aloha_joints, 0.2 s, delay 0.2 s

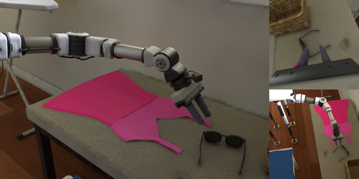R joints 8 81 86 76 104 53 5, 693 -577 644, 13 -62 -77, -99 -5 -12, 36. Torso joints 384. Camera -39 -932 1140, 66 60 -45, 67 -74 0
[0.140, 1.411, 1.493, 1.322, 1.813, 0.917, 0.088, 0.32, 0.384]

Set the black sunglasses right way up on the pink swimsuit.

[0.294, 1.346, 1.454, 0.952, 1.853, 0.749, 0.007, 0.32, 0.384]
